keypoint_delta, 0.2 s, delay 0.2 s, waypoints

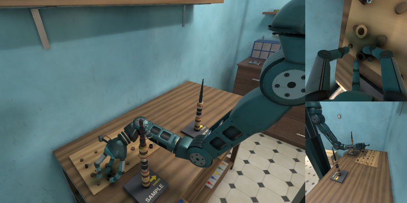R -207 591 449, -40 83 -39, 73 54 41, 41, tips 0 -29 152, 25 14 152, -25 15 153. Base. Camera 625, -2 49 87, 100 3 0

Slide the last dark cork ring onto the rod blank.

R499505499521515512481485489t500509498i490494498m511494497 B500500500
